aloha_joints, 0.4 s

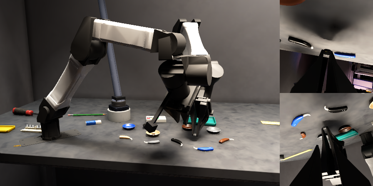R joints 30 40 61 76 44 -78, 398 4 99, -33 64 -69, -92 -37 9, 24. L joints 24 0 135 6 65 -24, 358 103 30, 34 -62 -70, 85 53 -5, 11. Camera 907 -462 321, -83 52 -20, 53 85 0
[0.424, 0.001, 2.354, 0.107, 1.133, -0.411, 0.15, 0.526, 0.693, 1.061, 1.328, 0.766, -1.364, 0.32]

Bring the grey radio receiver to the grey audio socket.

[0.414, 0.065, 2.376, 0.020, 1.084, -0.465, 0.12, 0.526, 0.693, 1.061, 1.328, 0.766, -1.364, 0.32]
